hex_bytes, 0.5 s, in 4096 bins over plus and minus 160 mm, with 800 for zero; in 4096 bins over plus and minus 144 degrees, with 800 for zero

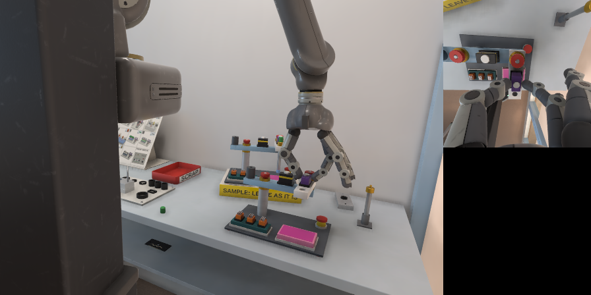R 231 206 684, 6 100 -3, 89 -7 -45, 21, tips 0 -24 175, 30 100 174, 0 20 178, -30 95 176. Base. Camera 385, 1 21 98, 100 -4 0

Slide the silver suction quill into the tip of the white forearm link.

B02B096937FE8067E5C4580078A80980092D73380088080180095E718800800800
